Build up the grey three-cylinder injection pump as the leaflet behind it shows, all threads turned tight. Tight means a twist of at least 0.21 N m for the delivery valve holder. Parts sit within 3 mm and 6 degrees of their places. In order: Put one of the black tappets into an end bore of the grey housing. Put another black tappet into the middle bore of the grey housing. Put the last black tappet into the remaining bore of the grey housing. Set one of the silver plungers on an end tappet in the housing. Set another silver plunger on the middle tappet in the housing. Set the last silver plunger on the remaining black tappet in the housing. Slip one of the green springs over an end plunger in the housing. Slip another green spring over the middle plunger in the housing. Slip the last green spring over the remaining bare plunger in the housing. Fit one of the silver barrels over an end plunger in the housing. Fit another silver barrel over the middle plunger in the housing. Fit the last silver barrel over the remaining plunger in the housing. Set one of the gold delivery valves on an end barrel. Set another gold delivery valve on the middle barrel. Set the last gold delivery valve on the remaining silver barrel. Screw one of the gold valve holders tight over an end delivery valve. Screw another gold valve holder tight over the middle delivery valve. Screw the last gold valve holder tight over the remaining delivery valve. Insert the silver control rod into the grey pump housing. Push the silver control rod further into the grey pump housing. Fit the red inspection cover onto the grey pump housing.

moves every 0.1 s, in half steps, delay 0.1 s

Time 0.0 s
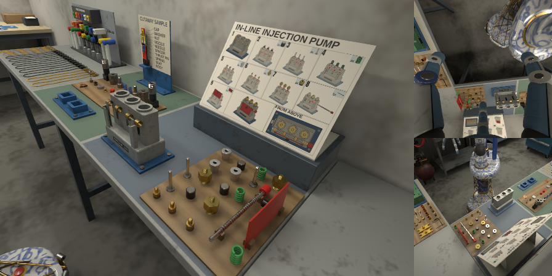C533 R394510292500600501488499599142t500418647i571541647m429541647e324458333

hold
B502498503
B508492512
B516485524
B524478537
B531472547
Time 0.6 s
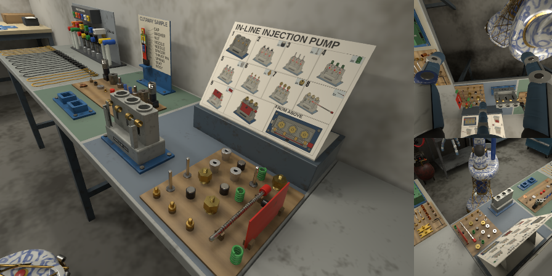C533 R401510292500600501483499599142t500418647i571541647m429541647e328458330

B537467556
B541463563
B545460568
B548459571
B550458574
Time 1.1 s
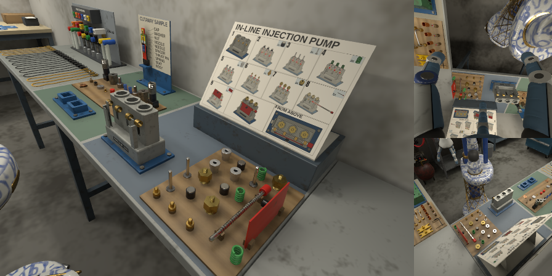C533 R434510296500600501460499592142t500418647i571541647m429541647e353458317

B549458573
B547459570
B545461567
B539465559
B534469551
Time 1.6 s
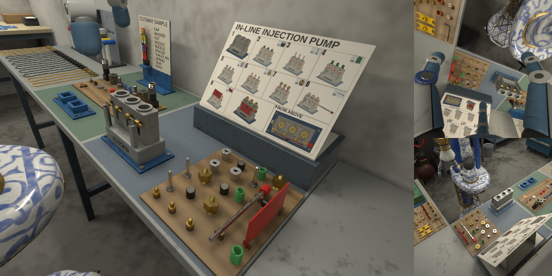C533 R471510311499600500437499578142t500418647i571541647m429541647e387458310

B527475541
B520482531
B512489519
hold
hold
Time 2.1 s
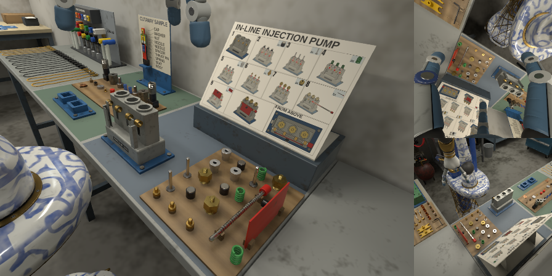C533 R486510321499600500428499570142t500418647i571541647m429541647e405458310

hold
hold
R502502501
R503516505500508500500t500502501i497499501m503499501
R505534512500514500500t500509503i488493504m512493504
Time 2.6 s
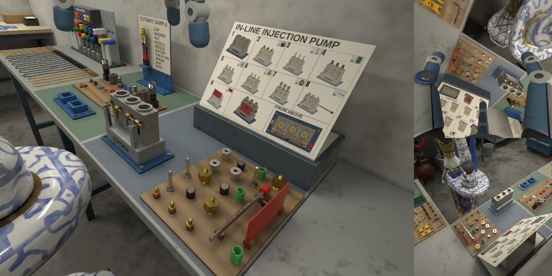C533 R485510321499600500429499570142t500418647i571541647m429541647e405458310

R506540514500516500500t500504500i496498500m504498500
R506540514500518500500t500502499
R506540514500518500500t500500498i501501497m499501497
R508540515500518500500t500502499i499499499m501499499
R508540513501516498500t500504499i497498499m503498499
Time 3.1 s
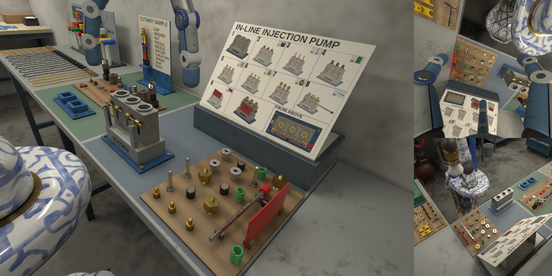C533 R487522325499600500441499581134t500424647i564538647m436538647e406458311

R507542513501516498500t500505500i496497500m504497500
R506540514500518500500t500504500i496498500m504498500
R508540515500518500500t500506500i496497500m504498500
R508540515500516500500t500503500i496498500m504498500
R507540513501516498500t500504500i496498500m504497500
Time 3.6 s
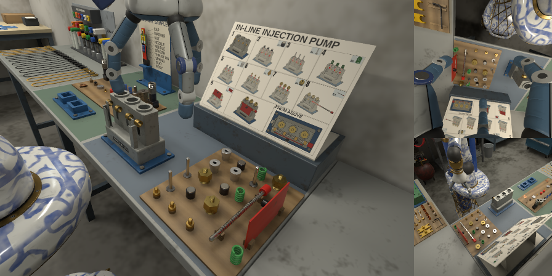C533 R489533329499600500456500590120t500432647i559534647m441534647e409458313

R506540514501518498500t500502500i496498500m504497500
R506540514500518500500t500505500i496497500m504497500
R506540514500516500500t500508500i496497500m504498500
R506540514500516500500t500505500i496497500m505498500
R506540514501516498500t500507500i495498500m505498500
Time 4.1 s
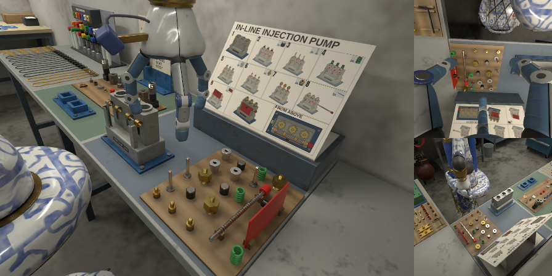C533 R490545333499600500471500596105t500440647i553530647m447530647e414457317

R506542514501518498500t500503500i495498500m504497500
R507540513502518501500t500506500i495498500m504497500
R507540513502516501500t500503500i496497500m504497500
R508540515500516500500t500506500i496497500m505498500
R506540514500518500500t500503500i496497500m505498500
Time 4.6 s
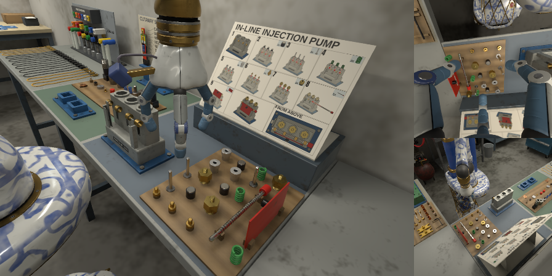C533 R492556336499600500487500599090t500447647i546527646m454526646e419458321

R506540514501518498500t500506500i495498500m505498500
R508540515501518498500i495498500m504497500
R506540514500516500500t500505500i496498500m504497500
R506540514500516500500t500505500i496497500m504497500
R506540514501518498500t500505500i496497500m504498500
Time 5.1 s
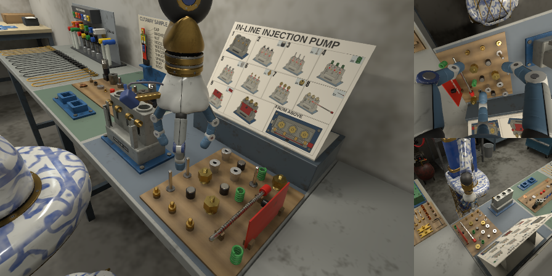C533 R494568340499600500504500600076t500454647i540523647m460523647e427459326

R508540515501518498500t500505500i496497500m504498500
R506542514500516500500t500505500i496498500m504498500
R506542514500516500500t500505500i496498500m504498500
R506540514500518500500t500505500i496498500m504497500
R506540514501518498500t500505500i496497500m504497500
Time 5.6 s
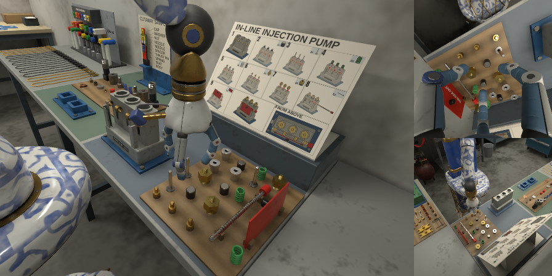C533 R495579344500600500521500598062t500462647i534520647m466520647e435462333

R507540513501516498500t500505500i496497500m504497500
R507538513502516501500t500505500i494496500m506497500
R507536513502516501500t500505500i491495500m509495500
R505532512500514500500t500505500i495498500m504498500
R504520508501508498500t500505500i495498500m505498500
